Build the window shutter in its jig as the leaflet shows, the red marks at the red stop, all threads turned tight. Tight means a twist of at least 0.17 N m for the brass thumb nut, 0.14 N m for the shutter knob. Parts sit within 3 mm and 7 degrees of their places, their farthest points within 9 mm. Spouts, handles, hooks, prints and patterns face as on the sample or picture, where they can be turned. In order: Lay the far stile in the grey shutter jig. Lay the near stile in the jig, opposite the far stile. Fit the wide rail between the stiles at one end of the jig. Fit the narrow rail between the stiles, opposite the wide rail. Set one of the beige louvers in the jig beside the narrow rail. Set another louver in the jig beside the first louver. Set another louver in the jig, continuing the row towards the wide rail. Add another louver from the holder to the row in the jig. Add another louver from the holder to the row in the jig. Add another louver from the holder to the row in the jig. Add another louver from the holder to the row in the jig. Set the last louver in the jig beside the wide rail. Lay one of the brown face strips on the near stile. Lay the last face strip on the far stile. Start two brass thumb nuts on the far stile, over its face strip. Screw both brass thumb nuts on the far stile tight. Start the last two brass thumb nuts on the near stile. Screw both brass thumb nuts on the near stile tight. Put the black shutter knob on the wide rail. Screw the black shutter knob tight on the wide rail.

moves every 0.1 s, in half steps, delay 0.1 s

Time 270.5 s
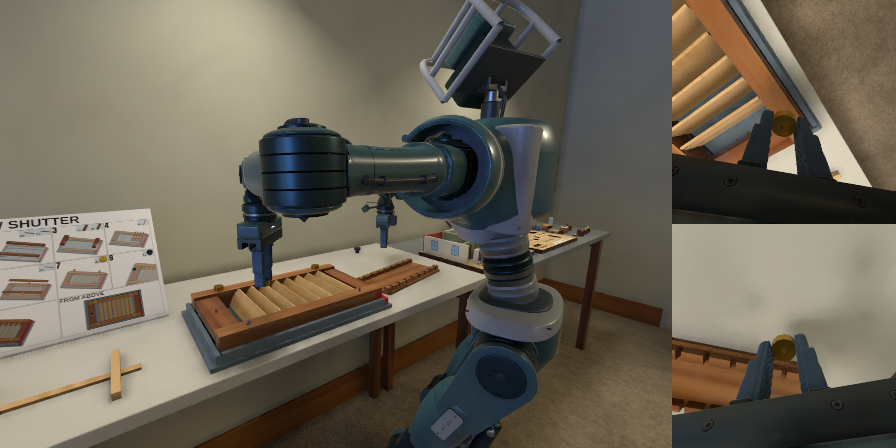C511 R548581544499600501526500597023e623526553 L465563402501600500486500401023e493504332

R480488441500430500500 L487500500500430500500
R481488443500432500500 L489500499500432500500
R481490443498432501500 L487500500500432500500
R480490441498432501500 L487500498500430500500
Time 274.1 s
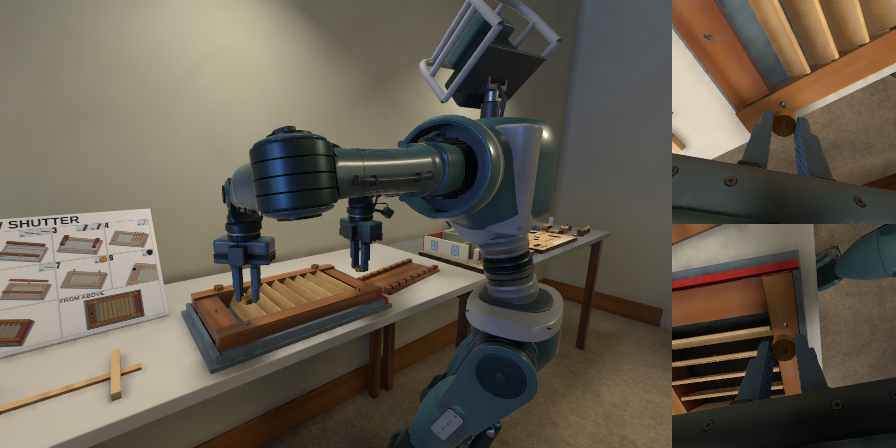C511 R518570443500600500564500424023e548518512 L456572401501600500599499488023e490506335

hold
hold
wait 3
L498500499
hold
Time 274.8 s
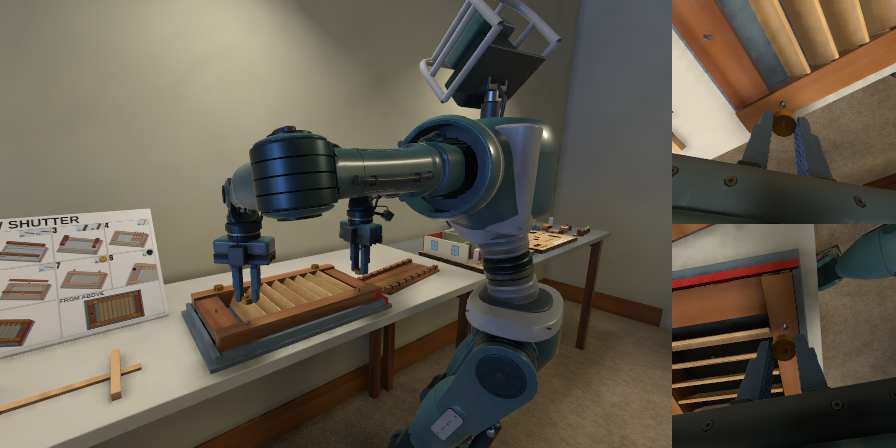C511 R518571443500600500564500423023e548519512 L456572401501600500599499488023e490506335

hold
hold
R501510502 L500510500
R501524502 L500522500
R500534500 L500534500
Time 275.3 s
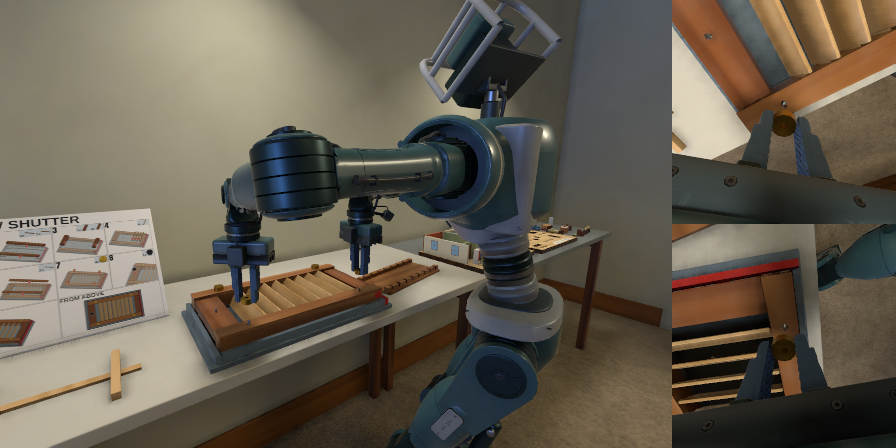C511 R518572444500600500564500423023e548519513 L456573401501600500599499488023e490506335

R498538501 L502538499
R500534500 L502534499
R500526500 L500526500
R500520500 L500518500
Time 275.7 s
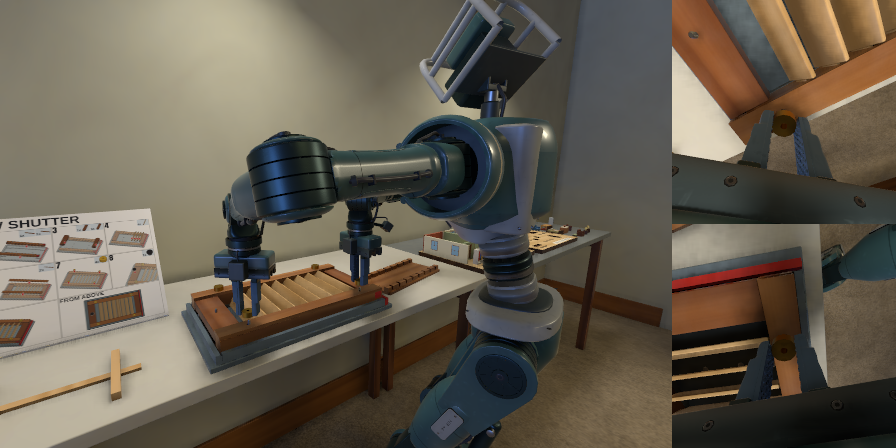C511 R518580444500600500564500423023e549523512 L456581401501600500599499488023e489507336

R500516500 L500514500
L500510500
hold
hold
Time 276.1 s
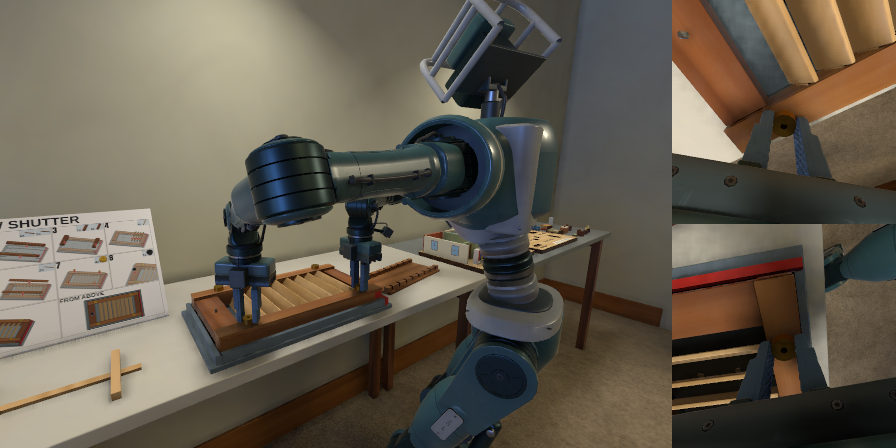C511 R518582443500600500564500423023e549524512 L456583401501600500599499488022e489508336

R500502500500544500500 L498500501500544500500
R500502500500588500500 L498500501500586500500
R501502502500606500500e508528498 L498500501500606500500
R501502502500608500500 L498500501500608500500
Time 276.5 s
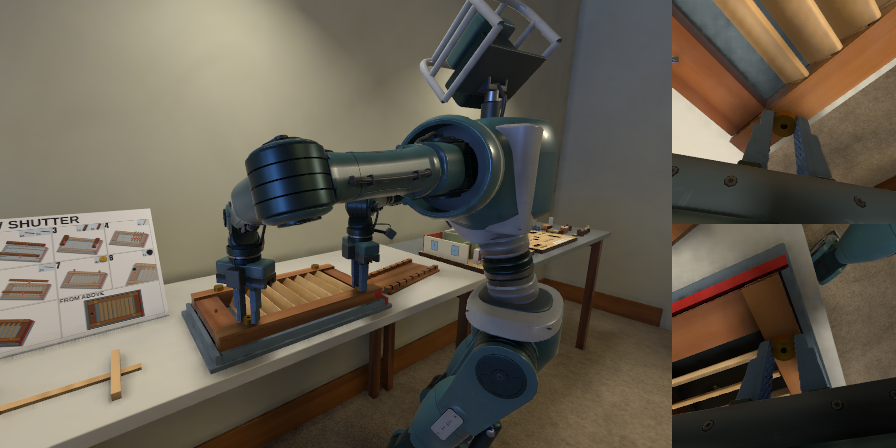C511 R518582443500600500529500404023e550527512 L456583401501600500587499451022e489508336

R501502502500608500500 L498500501501606502500
R501502502500610500500 L498500501501608502500
R500502500502606499500e508528491 L498500501501608502500
R502504501502608499500 L498500501501608502500
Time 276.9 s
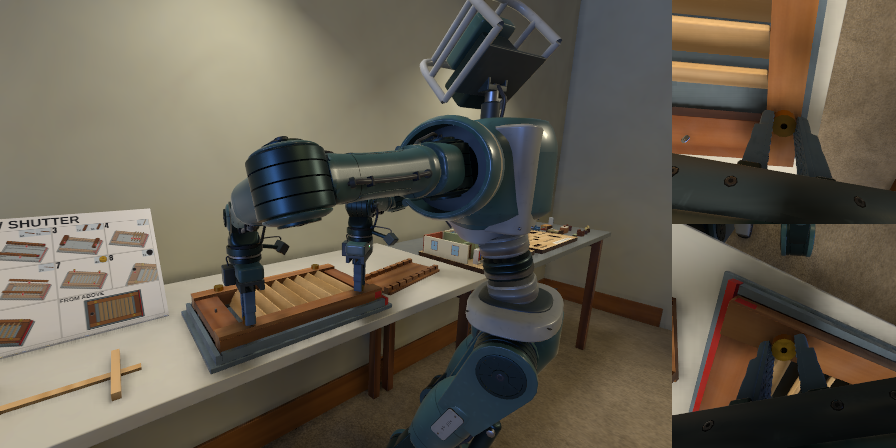C511 R518582443499600499453499412023e552532511 L457583401501600500527500404022e489508336

R502504501500608500500 L498500501501608502500
R502504501500608500500 L498500501501608502500
R502504499500606500500e505514496 L498500501501606502500
R502504499500608500500 L498500501501608502500
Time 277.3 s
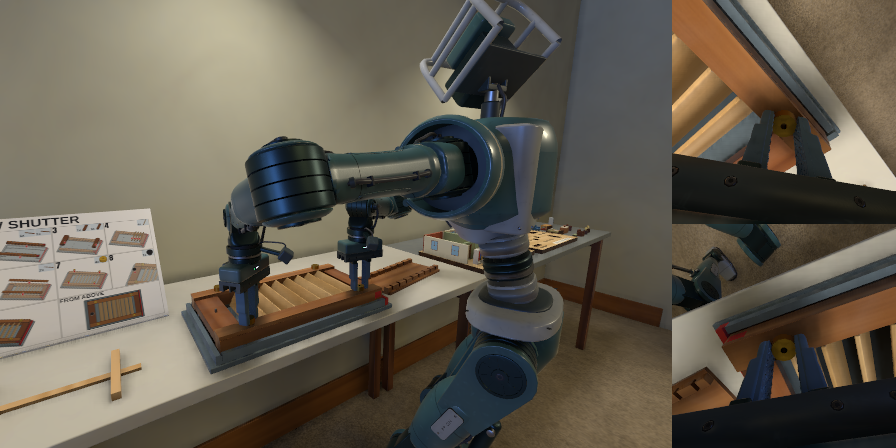C511 R517582444499600500404499471023e553537510 L457583401501600500451500413022e489508336

R502504499499608498500e501504498 L498500501501608502500e499494502
R502504499500608500500e500500500 L498500501500610500500
R502504499500606500500e499496502 L498500501500608500500
R502504499500608500500e500500500 L498500501501606502500
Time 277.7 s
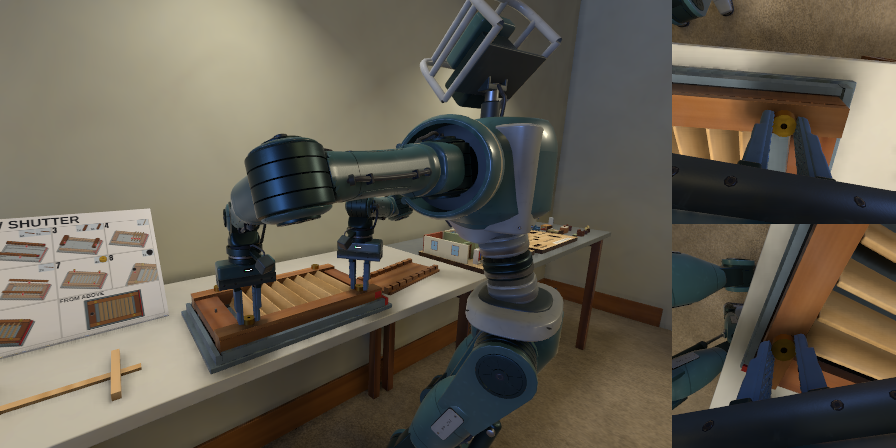C511 R517582444499600500408499538023e553537510 L456583401501600499407501464022e488507337

R502504499499608498500 L498500501501606502500
R500504500500608500500e500500500 L498500501500608500500
R500504500500606500500 L498500501500608500500
R500504500500608500500e499496502 L500500500500608500500
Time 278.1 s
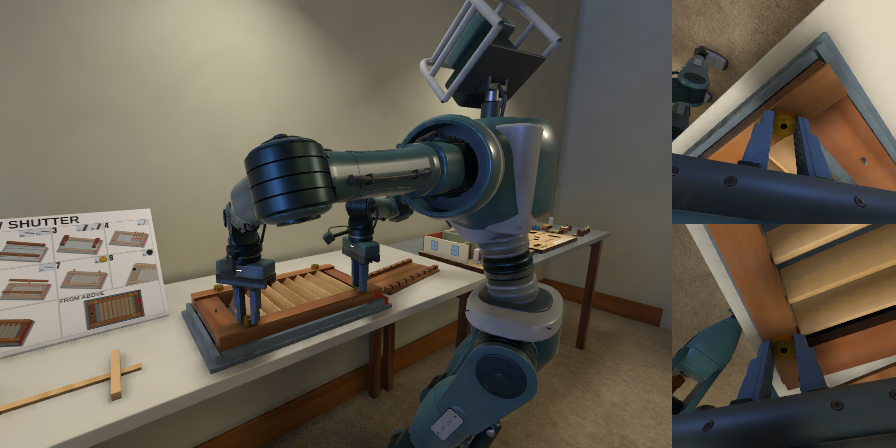C511 R518582444499600500462500592022e553537510 L456583401501600499408501540022e488507337

R500504500500608500500 L500500500501606502500
R501504502500606500500e500500500 L500500500500606500500
R501504502500608500500e500500500 L500500500500608500500
R501504502500610500500e502504499 L500500500500608500500
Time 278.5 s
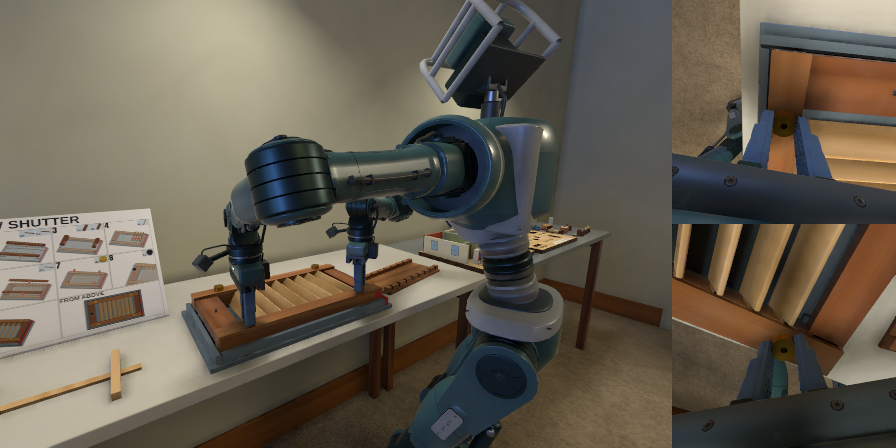C511 R518582443499600499546501589022e553537510 L456583401501600499472501596022e489507336

R501504502502610499500e500500500 L500500500500608500500
R501504502502606499500 L500500500500606500500
R502504501500608500500 L500500500500608500500
R502504501500602500500 L500502500500602500500
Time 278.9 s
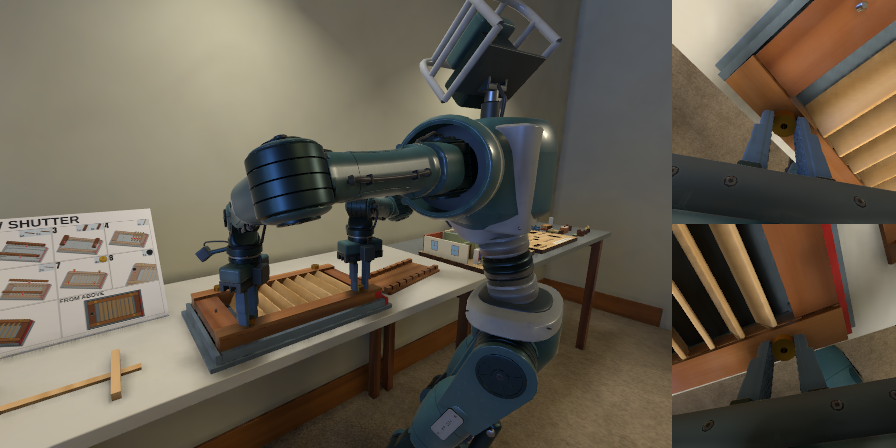C511 R517582443499600500592501539022e554538509 L456583401500600500539500592022e489507336

R502504501502564499500 L500500500500564500500
hold
L500500500500504500500
R502504501499500498500
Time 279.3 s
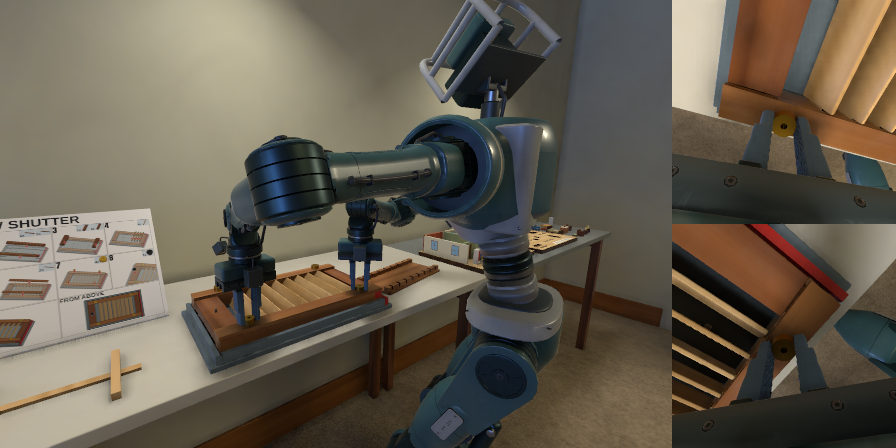C511 R517582443499600500600501491022e555542508 L456583401501600500577500563022e489508336

hold
R502504501499492498510 L500502500500492500510
R502504501500454500508 L500502500500454500508
R500502500500414500500 L500502500500414500500
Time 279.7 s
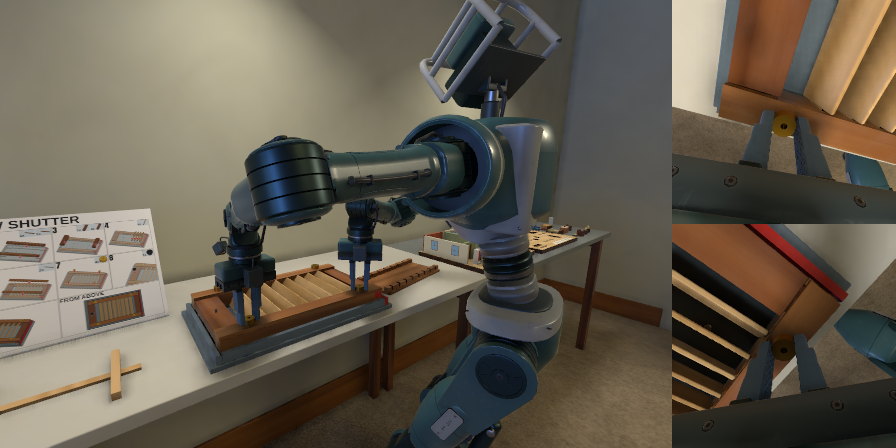C511 R518583444500600499600500496031e555541508 L456583401501600500574500567026e489508336

R498498501500394500500 L500500500500392500500e498494499
R498498501500390500500 L500498500500390500500
R500498500500390500500 L499498502500388500500
R500498500500390500500 L500500500500388500500
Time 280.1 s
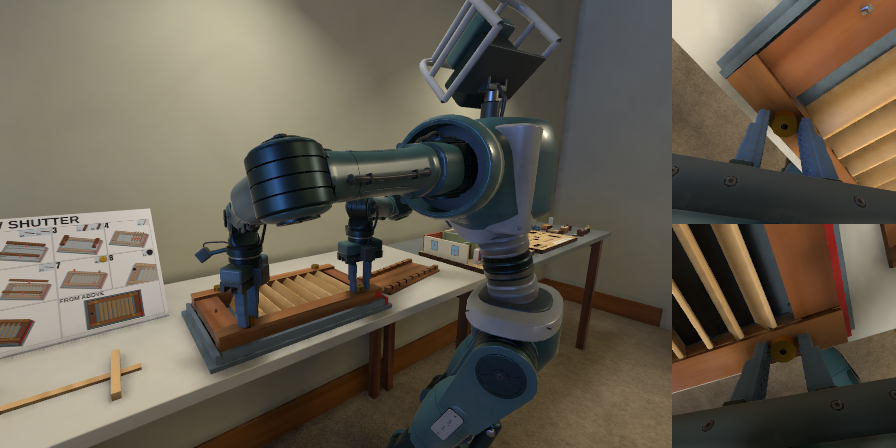C511 R518583444499600500581501559030e553536510 L456583401500600500517500599030e488507337

R499498498499390498500 L500500500500388500500
R500500500499390498500 L500500500502388499500
R498500501498390501500 L500500500502388499500
R498500501498390501500 L500500500500388500500
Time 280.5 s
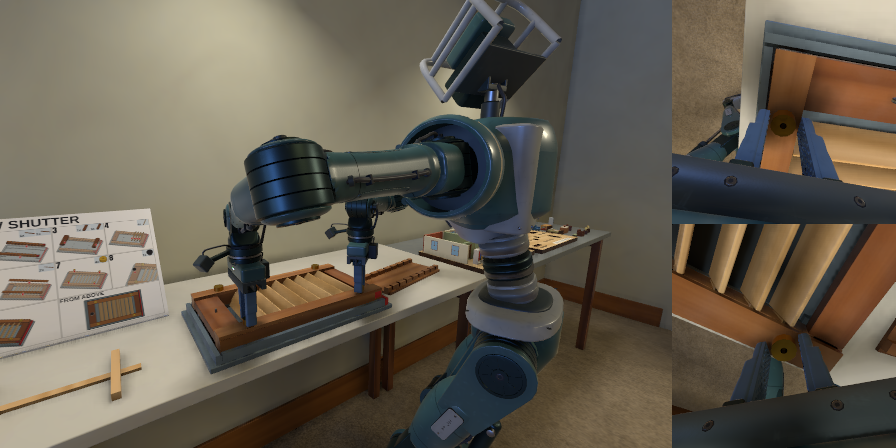C511 R518582444500600500514500599030e551529511 L456583401501600500439501580030e489508337

R500498500500390500500 L500500500500390500500
R500498500500390500500 L500500500500388500500
R499498498500390500500 L500500500500386500500e496496501
R498500499500390500500 L500500500500388500500
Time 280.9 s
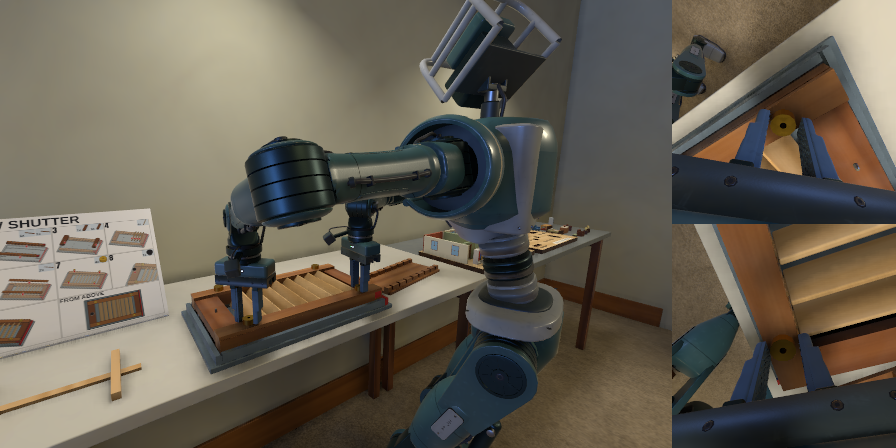C511 R518582444500600500438500579030e549524512 L456583401501600500401501510030e489508336

R500500500500390500500 L500500500500388500500
R500500500500390500500 L502502499500388500500
R500500500500390500500 L500500500500388500500
R498498501499390498500 L500500500500388500500
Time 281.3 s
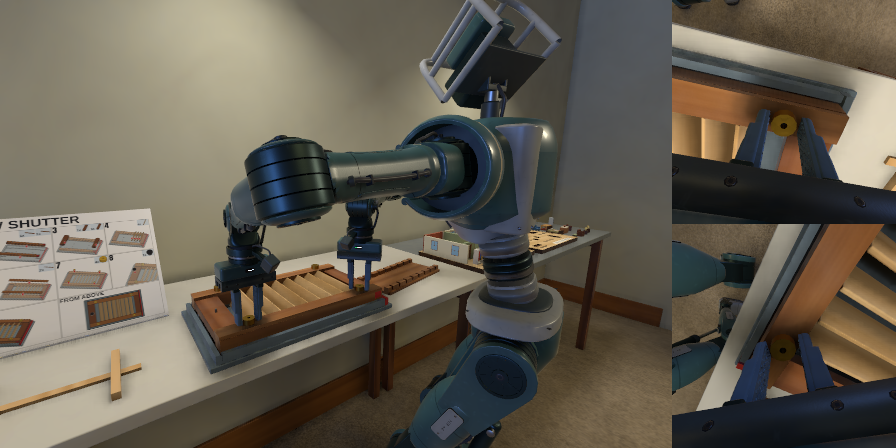C511 R518582444499600500401499511030e548520512 L456583401501600500424500435030e489508336

R500500500499388498500 L499500498500388500500
R500500500500390500500 L500500500500388500500
R500500500500388500500 L500500500500386500500
R500498500500390500500 L500500500500388500500e496494501
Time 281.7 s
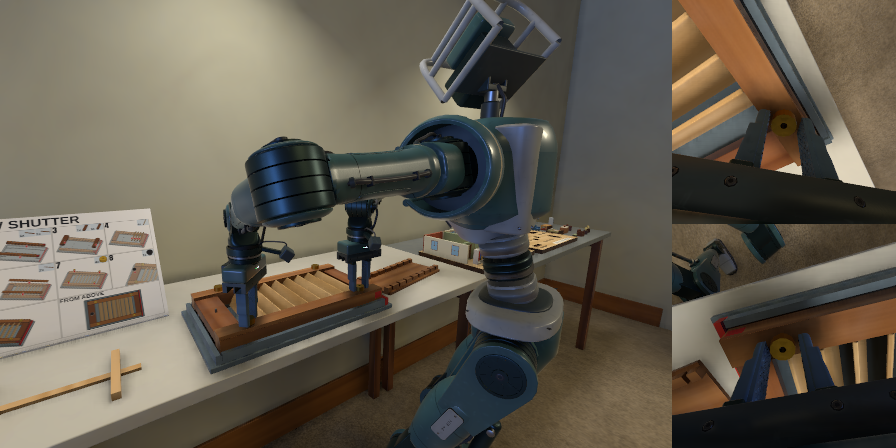C511 R518582444500600500423500436030e547516512 L456583401500600500496500400030e489508336

R500500500500392500500 L500500500500390500500
R500500500500390500500e501496502 L498498501500388500500
R500500500500390500500 L500500500500388500500
R498498501500390500500 L500500500500388500500
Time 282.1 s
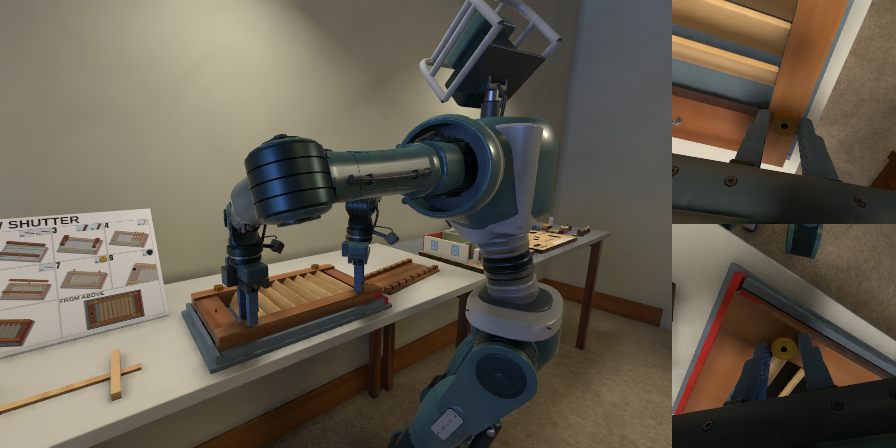C511 R518582444499600500503500400030e547514512 L456583401500600500577499436030e489507337

R498498501500390500500 L502500499500388500500
R500500500500396500500 L500500500500394500500
R500500500500434500500 L500500500500434500500
R500500500500474500500 L500500500500474500500
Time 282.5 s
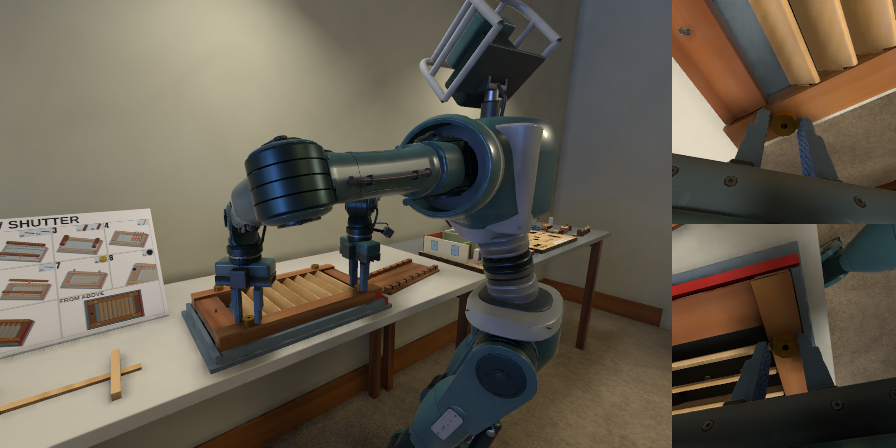C511 R518582444500600499570500429030e547511512 L456583401500600499600500507030e489508336

L500500500
hold
R500500500500508500470 L500500500500508500470
R500500500500544500500 L500500500500546500500
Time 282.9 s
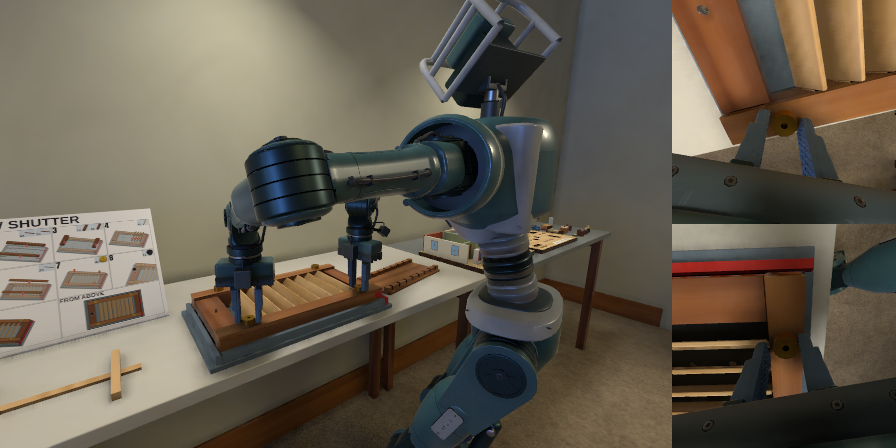C511 R517582444499600499573500432030e547511512 L456583401500600499599500511030e489508336

R500500500500584500500 L500500500500586500500
R498500501500608500500 L500500500500608500500
R498500501500610500500 L500500500500612500500
R498500501500610500500 L500500500500614500500
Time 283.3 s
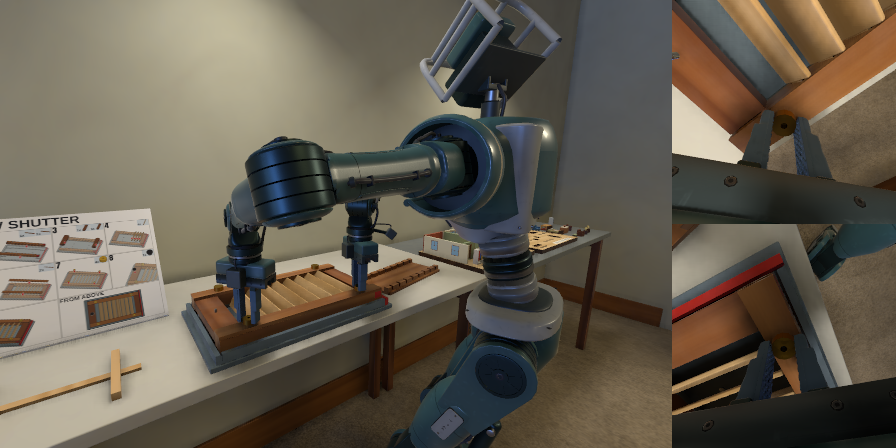C511 R518582444500600500521500402022e547513512 L456583401500600500587500451022e489508336

R500500500500610500500 L500500500500612500500
R500502500500610500500 L500500500500612500500e496494501
R499502498500610500500 L500500500500612500500
R499502498500612500500 L500500500500614500500
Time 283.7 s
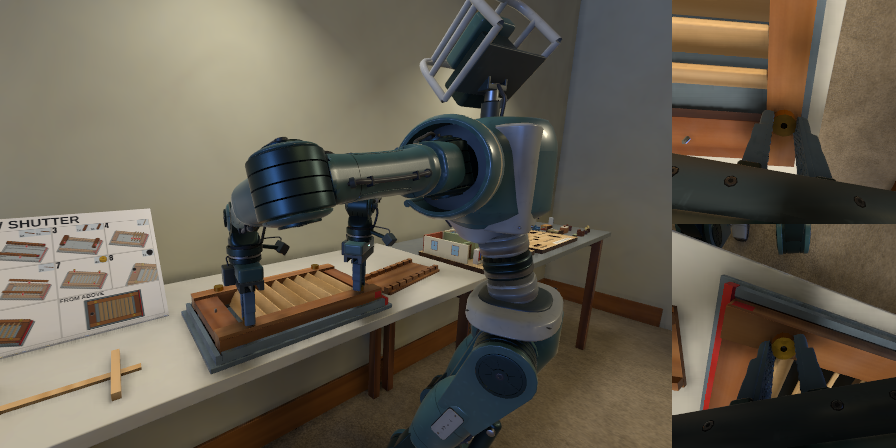C511 R518582444500600500454500411022e547515512 L456583401501600500535500406022e489508336

R499502498500610500500 L500500500500614500500
R499502498500610500500e504522501 L500500500500614500500
R499502498500608500500 L500500500500612500500
R499502498500610500500 L500500500500612500500
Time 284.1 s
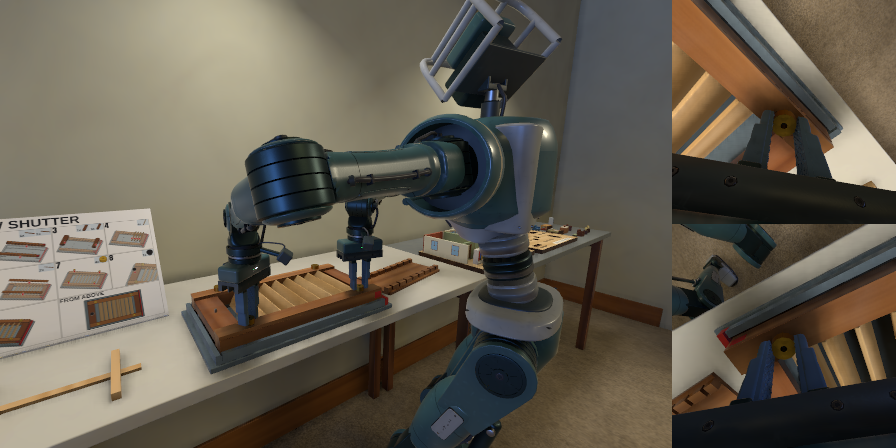C511 R518582444500600500402500481022e548519512 L456583401501600500446500416022e489508336

R499502498500610500500 L500500500500612500500
R498502499500610500500 L500500500500612500500
R498502499500608500500 L500500500500612500500
R498502499501610502500 L500500500500614500500e498494501
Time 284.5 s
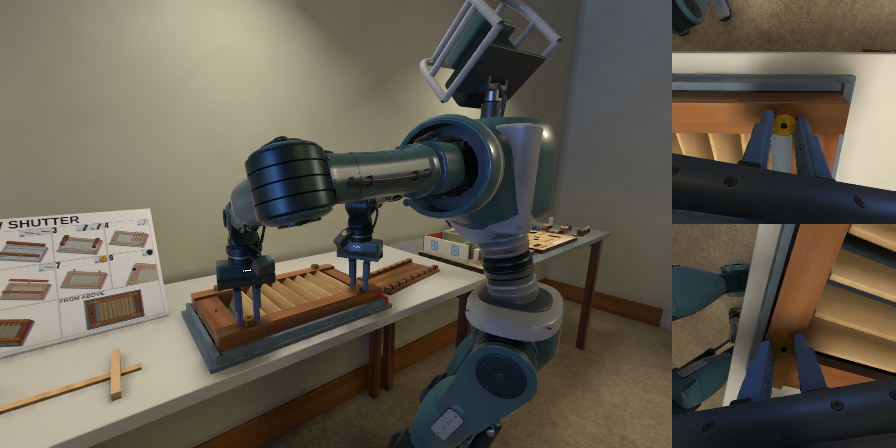C511 R518582444500600500412500548022e549522512 L456583401501600500404501472022e489508337

R498502499501610502500e508530498 L500500500500612500500
R498502499500610500500 L500500500500612500500
R498502499501610502500 L500500500500612500500
R498504501501608502500 L500500500500612500500
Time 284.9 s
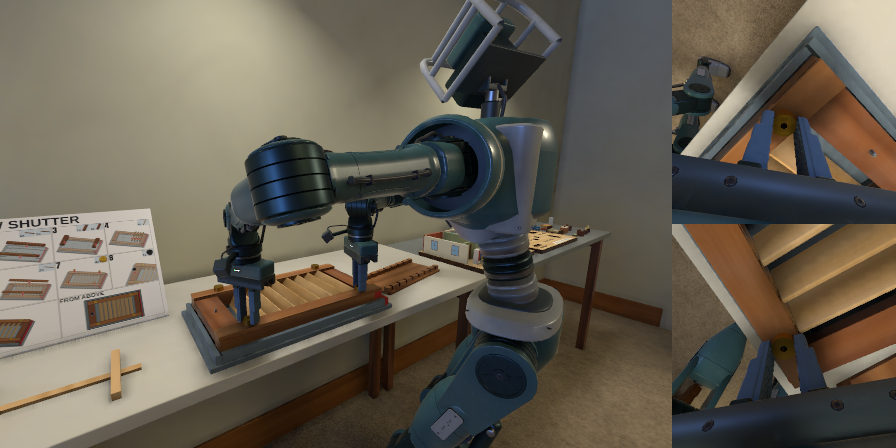C511 R518582444500600499474501597022e550527512 L456583401501600499414501551022e488508337

R498504501500610500500 L500500500500612500500e498494499
R498504501502610499500 L500500500502612499500
R498504501502610499500 L500500500502612499500
R500504500502610499500 L500500500500612500500
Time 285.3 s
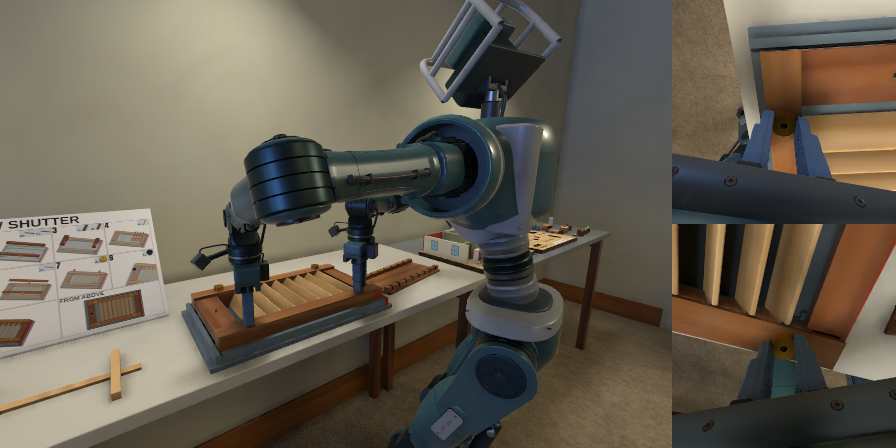C511 R518582443500600499551501586022e552532511 L456583401501600499478501598022e488507337

R501504502502610499500 L500500500500612500500
R501504502502608499500 L500500500500612500500
R501504502502602499500 L500500500500606500500
R501504502502564499500 L500500500500566500500
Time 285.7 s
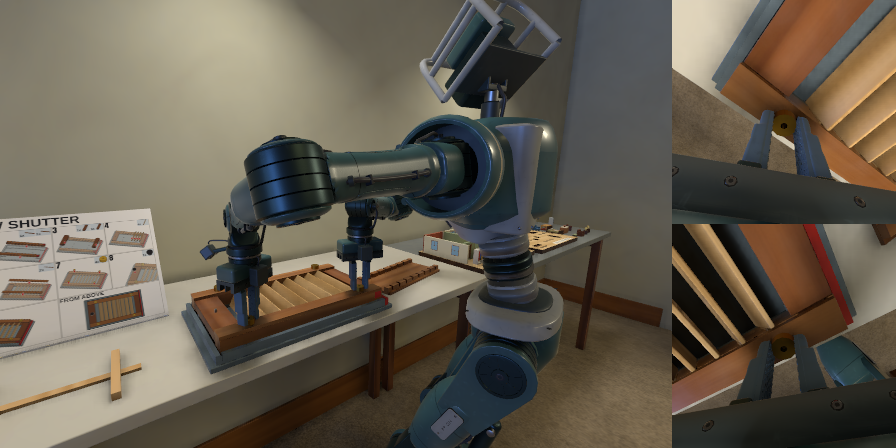C511 R517582443500600499597501523022e554538509 L456583401501600499557500582022e488508337

R502504501502526499500 L500500500502526499500
hold
hold
R501504502502454499510 L500500500500454500510
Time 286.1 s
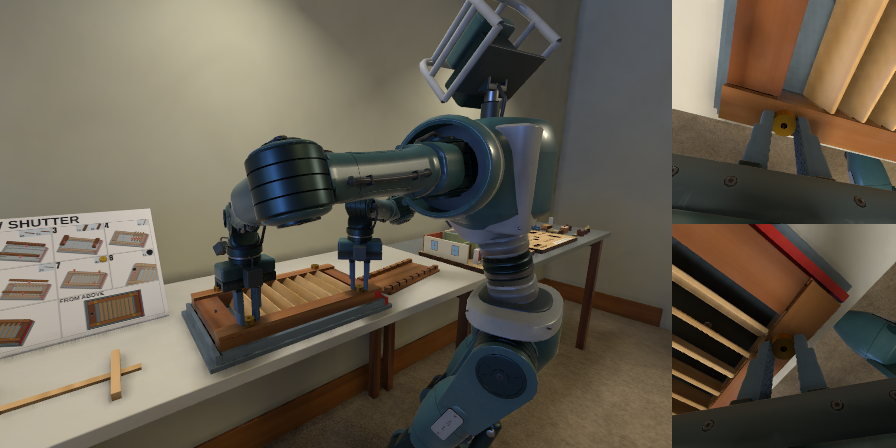C511 R517582443499600499600501494022e554540508 L456583401501600500579500562022e489508336

R501504502500410500508 L500500500500408500508
R501502502500390500500 L500500500500388500500e496496501
R500500500500388500500 L500500500500386500500
R499498498500390500500 L498500501502388499500
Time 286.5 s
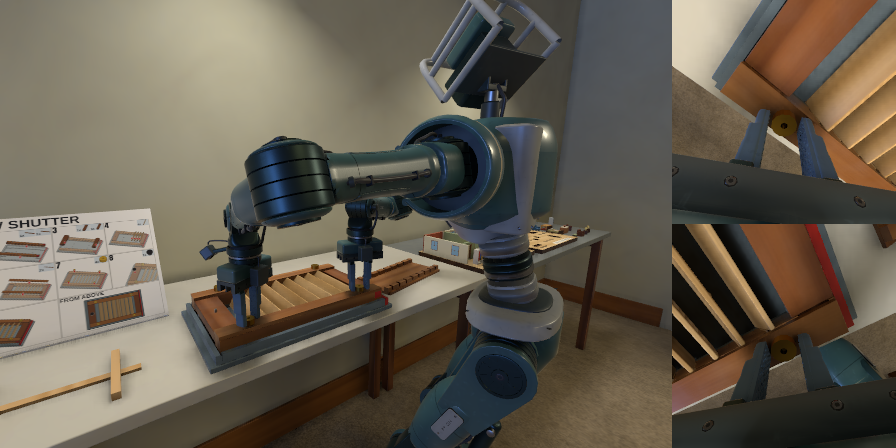C511 R517583444499600500590501544030e553536510 L456583401501600499537500593030e489508337

R500498500500390500500 L500500500502388499500
R500498500500390500500 L500500500500386500500
R500500500500390500500 L500500500500388500500
R500500500500390500500 L500500500500388500500
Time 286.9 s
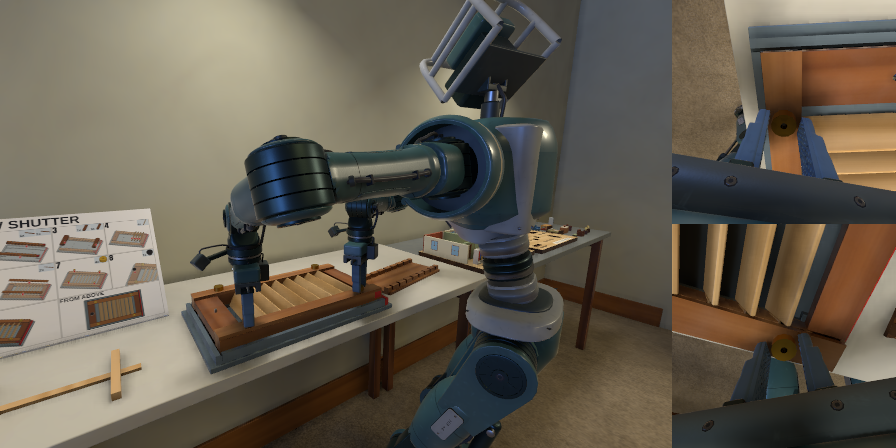C511 R517582444499600500531500595030e551530512 L456583401501600500457500590030e489508336

R498498501499392498500 L500500500500388500500
R498498501499390498500 L500500500500388500500
R500500500500390500500 L500500500500388500500e498494499
R499500498498390501500 L500500500500386500500
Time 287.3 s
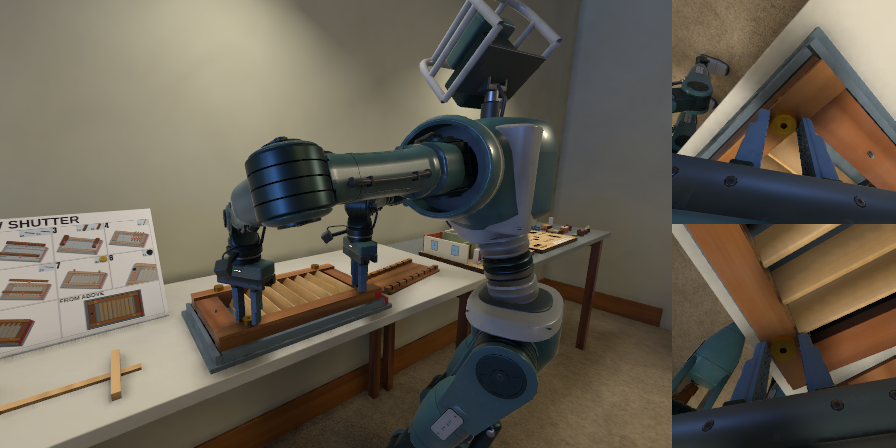C511 R517582444500600500454500589030e549524512 L456583401501600500405501531030e489508336

R499500498500390500500 L501500502500388500500
R498498501500390500500e499490502 L500502500500388500500
R500500500500388500500 L500500500500386500500
R500500500500390500500 L500498500500388500500
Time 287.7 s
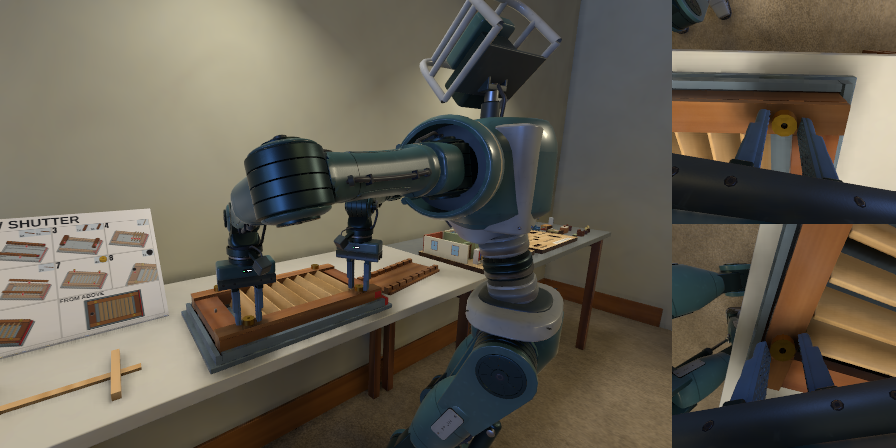C511 R517582444499600500404499528030e548521512 L456584401501600500413500451030e488508337

R500498500500390500500 L500500500500388500500
R500498500500390500500 L500500500500388500500
R500500500500392500500 L500500500500388500500
R500500500500390500500 L500500500500388500500
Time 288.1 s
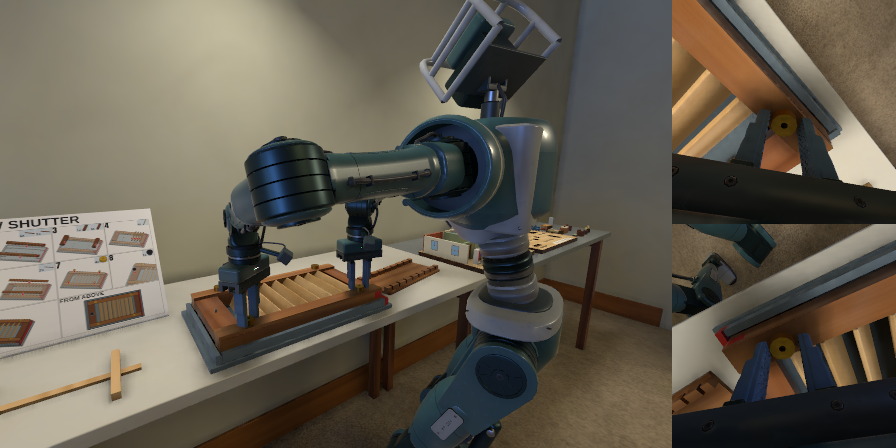C511 R517582444499600500413499451030e548517512 L456583401501600500476500403030e489508337

R500500500500390500500 L500500500500388500500
R500500500500390500500 L500500500500388500500e498494499
R500500500502390499500 L500500500500386500500
R498498499502390499500 L500500500500388500500
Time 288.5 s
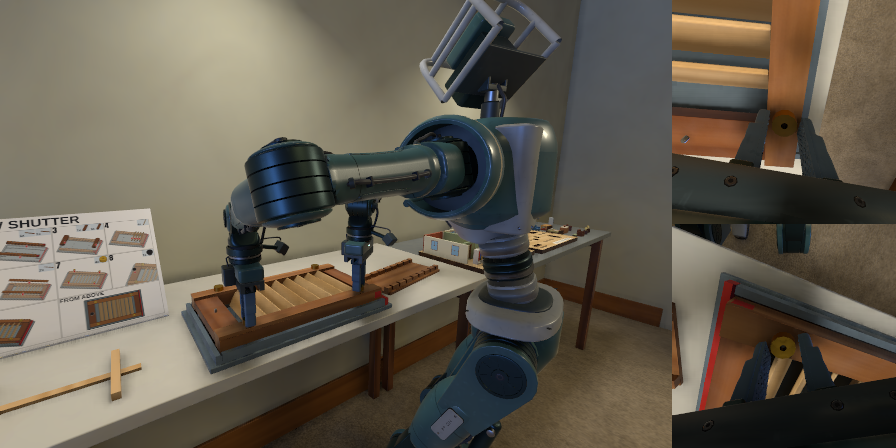C511 R517582444499600499475499403030e547514512 L456583401501600500554499416030e489508337

R498498499500390500500 L500500500500388500500
R500500500500392500500 L500500500500388500500
R501500502500398500500 L500500500500394500500
R500500500500434500500 L500500500500434500500
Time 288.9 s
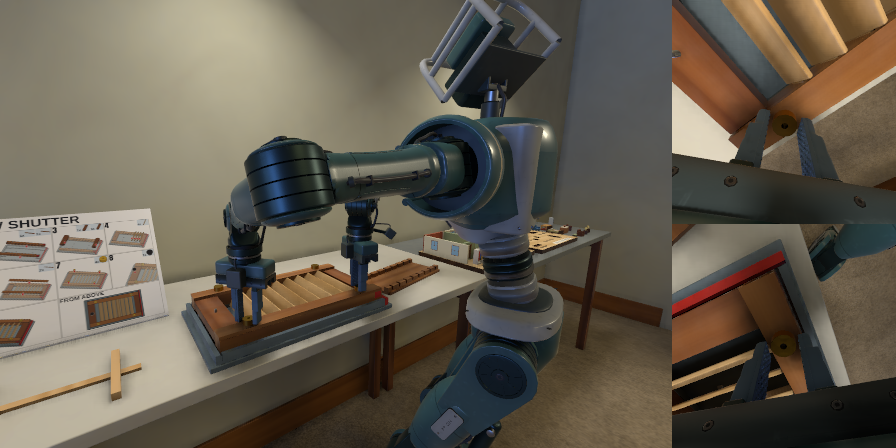C511 R517582444499600500552500415030e547512512 L456583401500600500598500482030e489508337

R500500500500474500500 L500500500500474500500
L500500500
hold
R500500500500508500470 L500500500500508500470
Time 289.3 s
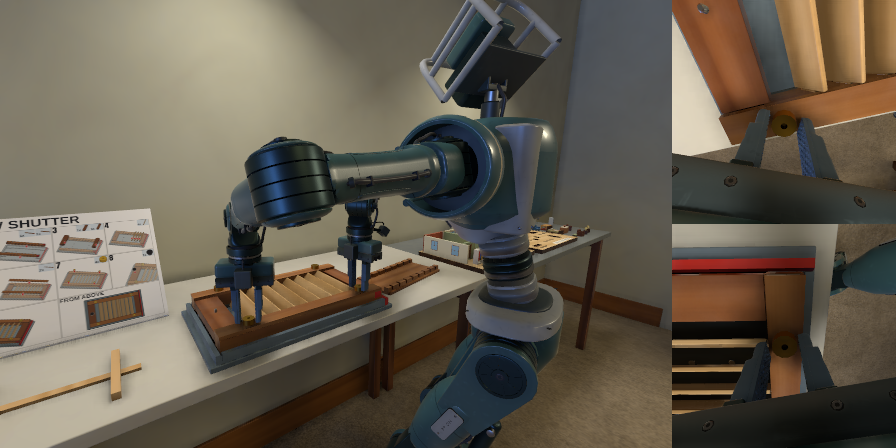C511 R517582444499600499575500434030e546511512 L456583401500600500599500513030e489508337

R500500500500546500500 L500500500500546500500
R500500500500586500500 L500500500500588500500
R498500501500606500500 L500500500500608500500
R498500501500608500500 L500500500500612500500
